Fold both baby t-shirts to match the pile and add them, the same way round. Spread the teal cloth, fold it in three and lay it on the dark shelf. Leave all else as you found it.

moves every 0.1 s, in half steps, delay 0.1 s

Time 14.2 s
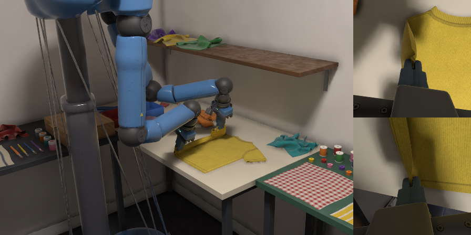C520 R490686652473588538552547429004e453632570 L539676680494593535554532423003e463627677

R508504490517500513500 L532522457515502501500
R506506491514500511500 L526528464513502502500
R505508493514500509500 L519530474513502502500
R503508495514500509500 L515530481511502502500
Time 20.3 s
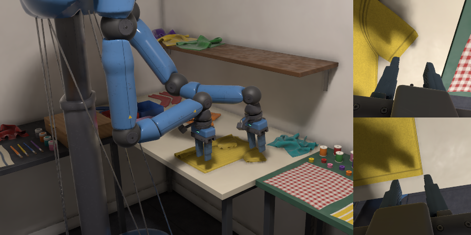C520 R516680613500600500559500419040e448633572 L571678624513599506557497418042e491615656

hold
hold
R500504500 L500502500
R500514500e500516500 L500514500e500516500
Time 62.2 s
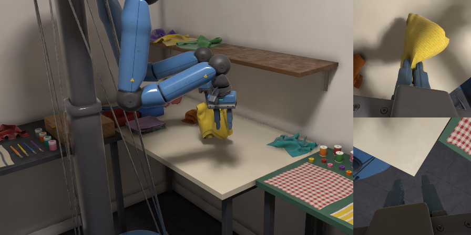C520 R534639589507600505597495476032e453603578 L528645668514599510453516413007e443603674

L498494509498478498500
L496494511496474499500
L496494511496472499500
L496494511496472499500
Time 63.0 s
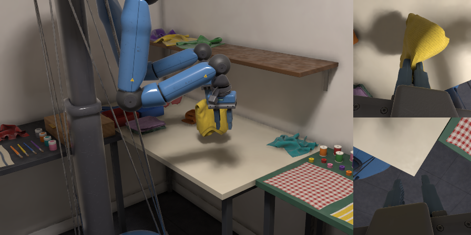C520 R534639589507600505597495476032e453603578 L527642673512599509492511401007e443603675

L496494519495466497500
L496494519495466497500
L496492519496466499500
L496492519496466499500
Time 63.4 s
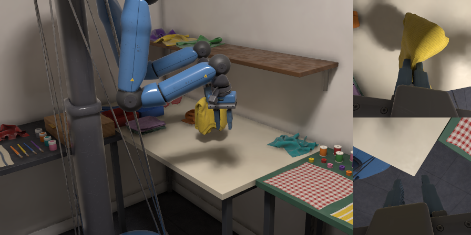C520 R534639589507600505597495476032e453603578 L526641678511599509518507402007e442603676

L496494519494466499500
L496494519494466499500
L497494517496468499500
L497496517498470498500
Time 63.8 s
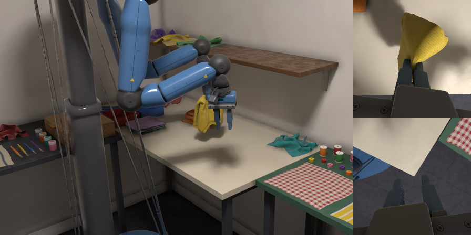C520 R534639589507600505597495476032e453603578 L525640682510599507543502410007e443603677

L497496515498472498500
L496496511496474499500
L496498511496474499500
L496498511498474500500
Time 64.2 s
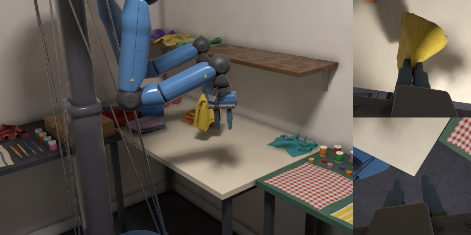C520 R534639589507600505597495476032e453603578 L525639685509599507559500419007e443603677

L498498509498480500500
L499500506498486498500
L498500502498492498500
L498498500500496500500
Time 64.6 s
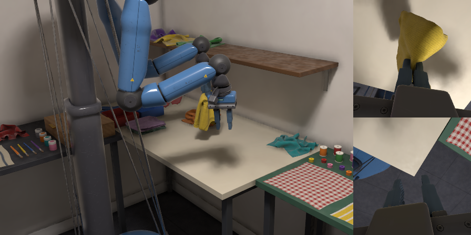C520 R534639589507600505597495476032e453603578 L524639687509599506572498430007e443603678

hold
hold
hold
hold
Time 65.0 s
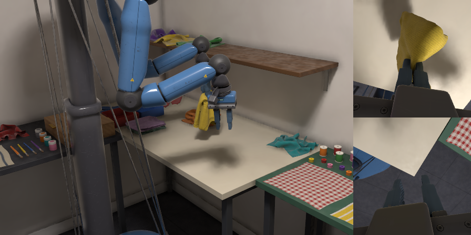C520 R534639589507600505597495476032e453603578 L524639687508599506572498431007e443603678

L500500500
hold
hold
hold
hold
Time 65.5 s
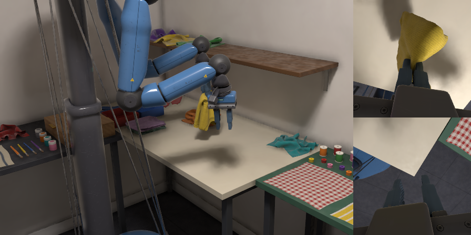C520 R534639589507600505597495476032e453603578 L524639687508599506572498431007e443603678

hold
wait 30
B499500502
B496501512
B490503528
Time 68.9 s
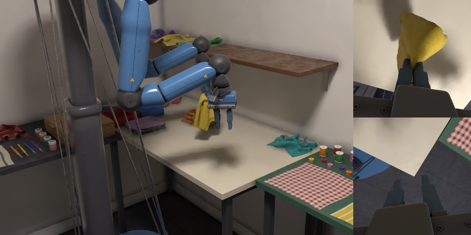C520 R534639589507600505597495476032e453603578 L524639687508599506572498431007e442603678

B484504544
B480505556
B478505563
B478505564
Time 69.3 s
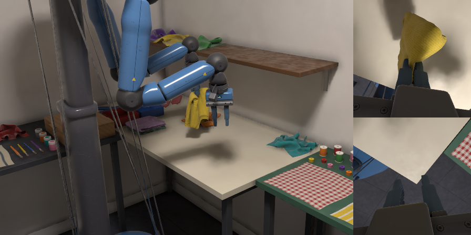C520 R532639598506600506599495486032e452603579 L512639695507599507579499439007e429603677

B479505559
B482504550
B487503538
B494501522
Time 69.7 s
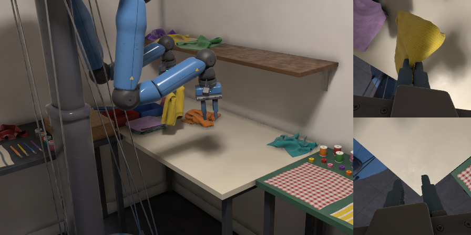C520 R522639617505600507600495507032e450603581 L483639707506599509590498456007e409603673

hold
hold
hold
hold
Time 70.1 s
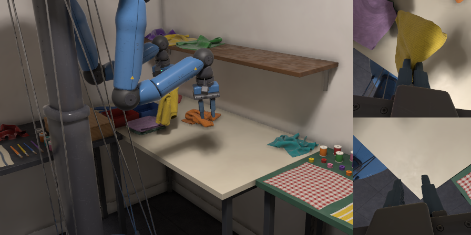C520 R521639620505600507599495510032e450603582 L478639708506599509592498460007e405603672

hold
hold
hold
hold
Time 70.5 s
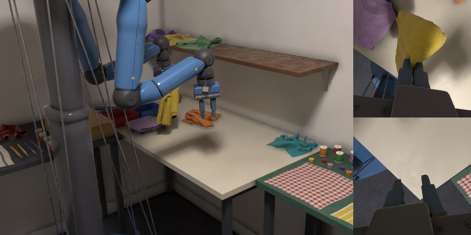C520 R521639620505600507599495510032e450603582 L479639709506599509592498460007e405603672

hold
hold
hold
hold
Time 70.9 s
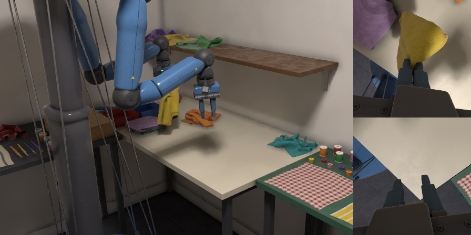C520 R521639620504600507599495510032e450603582 L479639709506599509592498460007e405603672

hold
L499500504500496500500
L500500508500494500500
L499500516500490498500
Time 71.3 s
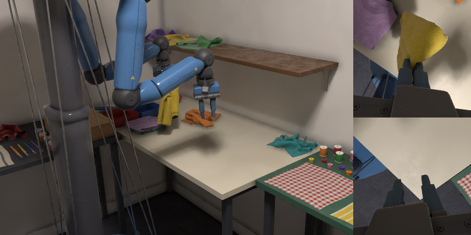C520 R521639620505600507599495510032e450603582 L478639709506599509592498461007e405603672

L498500523498484498500
L497500529498480498500
L495500536498476498500
L496500542498472498500
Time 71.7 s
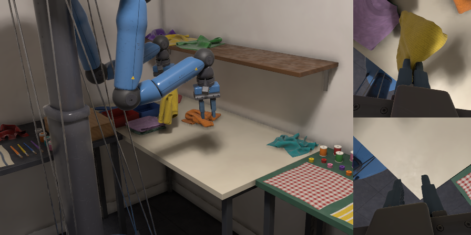C520 R521639620505600507599495510032e450603582 L478639713506599508595497469007e406603674

L495502546497468496500
L495502548497466496500
L495500550497466496500
L496500552497466496500
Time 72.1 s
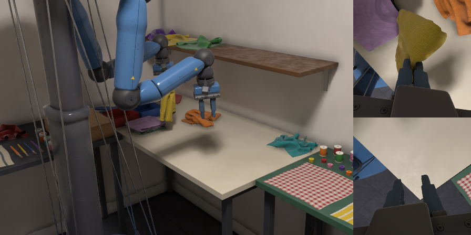C520 R521639620505600507599495510032e450603582 L477640724506600507600494495007e409602678

L494502552498464498500
L494502552498464498500
L494500552497466496500
L495500548497466496500
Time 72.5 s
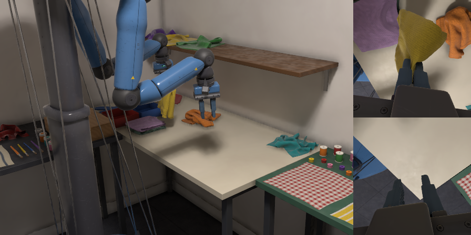C520 R521639620505600507599495510032e450603582 L476640736506600506597493522007e412600683

L497500545497468496500
L496502542498472498500
L495500538498474498500
L496500531500478498500
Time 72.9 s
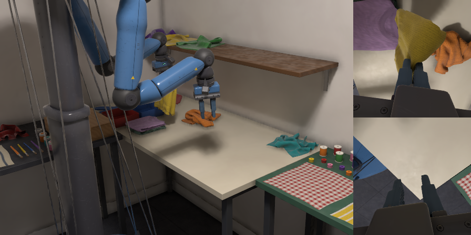C520 R521639620505600507599495510032e450603582 L475641746507600505589492545007e414598689

L497500525500482498500
L497500517500488498500
L498500511500492500500
L499498504500496500500
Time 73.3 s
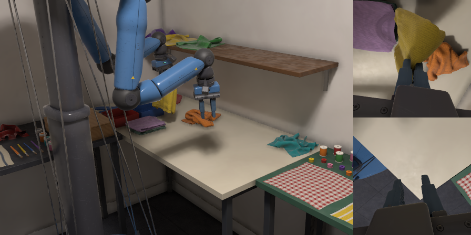C520 R521639620505600507599495510032e450603582 L475641752507600505582491557007e415597692

hold
hold
L500500500
hold
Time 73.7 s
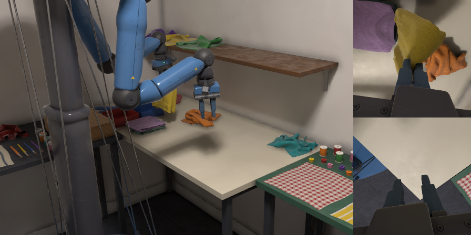C520 R521639620505600507599495510032e450603582 L474641752507600505581491558007e416597693

hold
hold
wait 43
L498502498502500498500
L495506497505500493500
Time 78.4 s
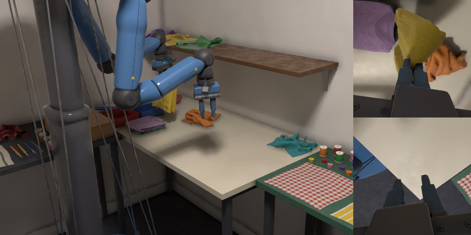C520 R521639620505600507599495510032e450603582 L474641752507600505581491558007e416597693

L491510496510500488500
L489514496511500484500
L487518494513500481500
L484520493514498479500
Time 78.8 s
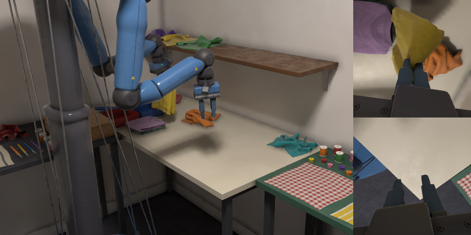C520 R521639620504600507599495510032e450603582 L473643752516598511580481557007e410600688

L484518491515498481500
L484516489513500483500
L483516487509500486500
L481514485508500488500
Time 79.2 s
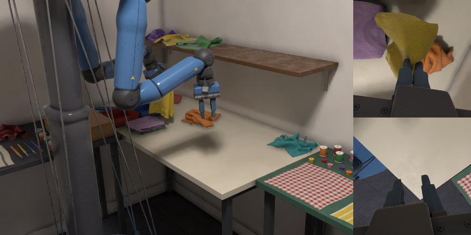C520 R521639620505600507599495510032e450603582 L469647750529593521576464554007e400604678

L479512484506500491500
L476512482507500493500
L474514483507500493500
L474514483505500493500
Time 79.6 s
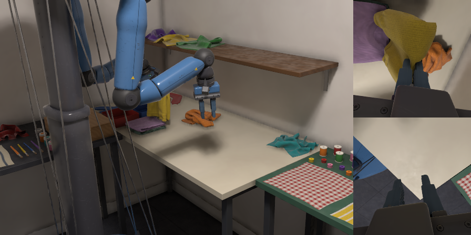C520 R521639620505600507599495510032e450603582 L465650746536589526573455552007e393605669

L476514482505500493500
L476516482507500493500
L474518481507500493500
L474518481505500493500
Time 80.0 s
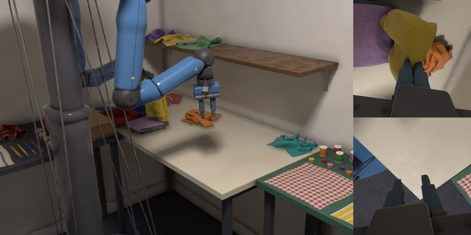C520 R521639620505600507599495510032e450603582 L459654743541586530570449550007e386605661

L476518482505500493500
L479516484505500493500
L484512489
L491508494502500498500
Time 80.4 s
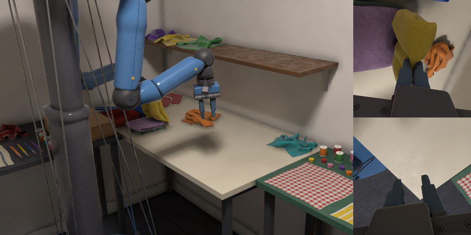C520 R521639620505600507599495510032e450603582 L454658739546583533567444548007e381604654

L495504497
hold
hold
hold
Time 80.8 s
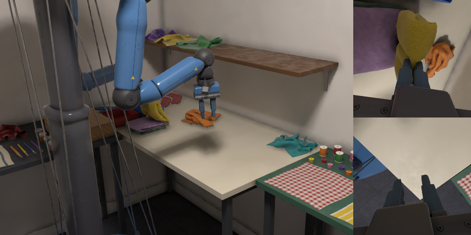C520 R521639620505600507599495510032e450603582 L452659738546582533567443548007e380604652

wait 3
L495504497
L490510492502500498500
L483518487503500495500
L477522484503500495500
L476524482503500495500
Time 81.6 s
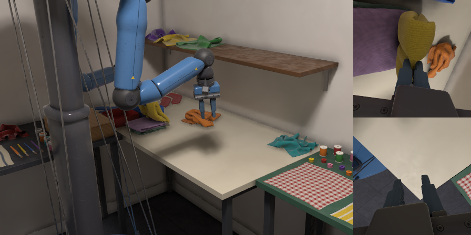C520 R521639620504600507599495510032e450603582 L450661736548581534566441547007e379603649

L476524482503500495500
L479526484503500495500
L481524485503500495500
L481524485503500495500
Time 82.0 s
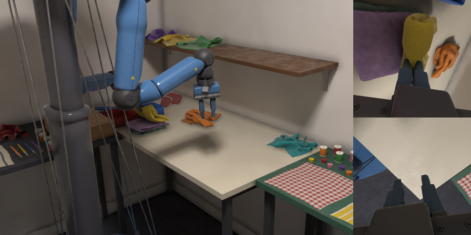C520 R521639620505600507599495510032e450603582 L445667732551578536564438546007e377602644

L483526487503498495500
L486524489
L486524491502500498500
L488526492504500497500
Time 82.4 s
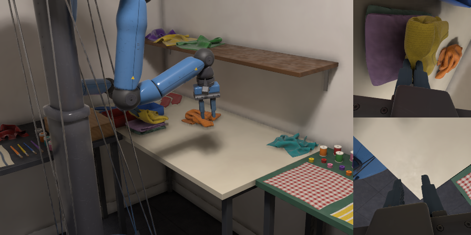C520 R521639620505600507599495510032e450603582 L441673729553576538562435545007e377601640

L490526492
L493522493502500498500
L495516497
L498508498
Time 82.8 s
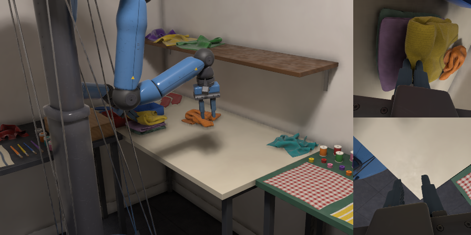C520 R521639620505600507599495510032e450603582 L439678728554575539561434544007e377600639

L498502500
hold
L500500500
hold
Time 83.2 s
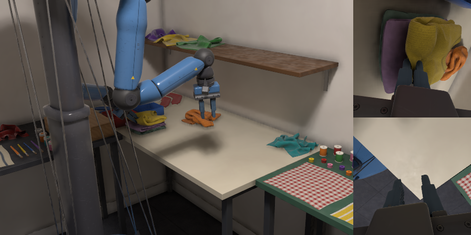C520 R521639620505600507599495510032e450603582 L438680728554575539560433544007e378601639

hold
hold
L502500500
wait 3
L500498500
hold
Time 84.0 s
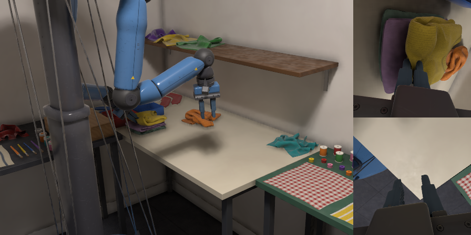C520 R521639620505600507599495510032e450603582 L439680728554575539561433544007e378601639

hold
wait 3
L498500498
L495500497498500502500
L491498494497500505500
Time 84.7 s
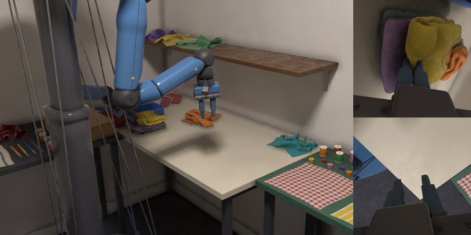C520 R521639620505600507599495510032e450603582 L438679728554575539560433544007e378600639

L488498492497500505500
L491498494496500503500
L495498495496500503500
L497500496
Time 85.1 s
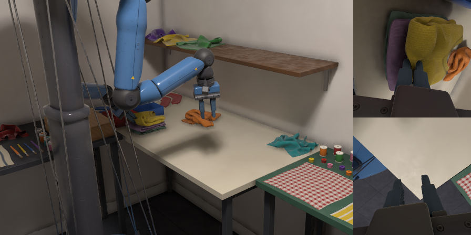C520 R521639620505600507599495510032e450603582 L437679726552577537563436545007e378600638

hold
hold
hold
L498496498498500502525
L495492497497500505500
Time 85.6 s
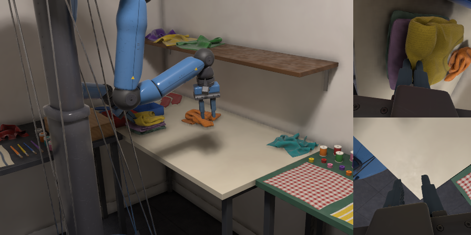C520 R521639620505600507599495510032e450603582 L436679726551578536563437546007e377600638

L495492495495500507500
L493494495494500509500
L491496494492500510500
L488498492492500512500
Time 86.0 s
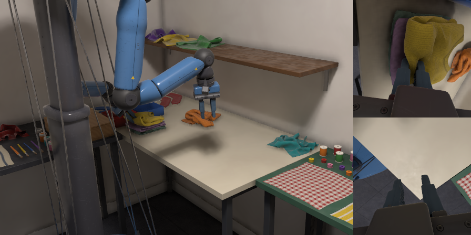C520 R521639620505600507599495510032e450603582 L435678725547582533567443548019e377600638

L484502489489500514500
L483504487487500517500
L481504487489500516500
L481502487489500516500
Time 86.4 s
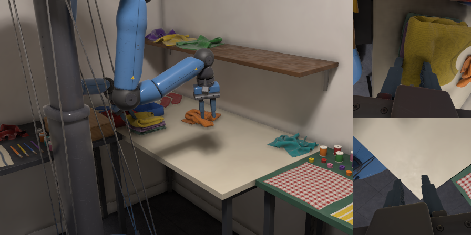C520 R521639620505600507599495510032e450603582 L431678723537589527572454552032e377600639

L479500486487500517500
L479500484487500517500
L481502485489500514500
L483500487491502514500
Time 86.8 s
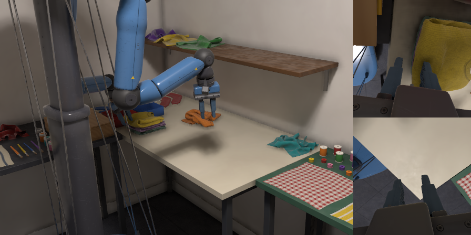C520 R521639620505600507599495510032e450603582 L427678719525595518577469556032e376601640

L490490490492500512500
L496480491495500507500
L500470490495500507500
L502464489
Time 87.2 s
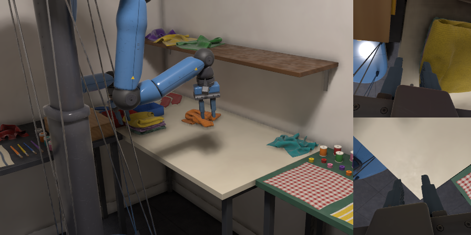C520 R521639620505600507599495510032e450603582 L424676717517598513579478557032e376601641

L502466491496500503500
L500476492496500503500
L502488498
L502496500
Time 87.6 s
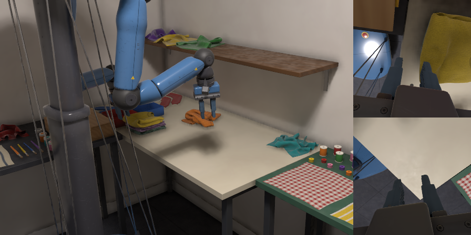C520 R521639620505600507599495510032e450603582 L425669715514598510580483557032e375601641

hold
hold
L510500500500506502486
L524502499501514504500
